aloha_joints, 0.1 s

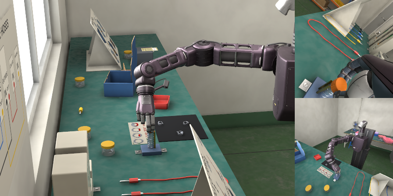R joints 92 12 -99 59 129 -64 -63, 553 60 96, 0 0 -100, -17 99 0, 20, tips 12 22 105, 20 55 105, 6 53 106, -8 36 47, -18 35 43. Torso joints 564. Base. Camera 332 1583 819, 14 -92 -37, -99 -14 -2
[1.607, 0.216, -1.728, 1.030, 2.244, -1.109, -1.101, 0.24, 0.012, 0.022, 0.105, 0.020, 0.055, 0.105, 0.006, 0.053, 0.106, -0.008, 0.036, 0.047, -0.018, 0.035, 0.043, 0.564, 0.000, 0.000, 0.000]

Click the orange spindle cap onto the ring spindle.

[1.609, 0.214, -1.727, 1.025, 2.246, -1.115, -1.102, 0.33, 0.013, 0.018, 0.104, 0.020, 0.061, 0.105, 0.007, 0.059, 0.105, -0.008, 0.036, 0.047, -0.018, 0.035, 0.043, 0.564, 0.000, 0.000, 0.000]
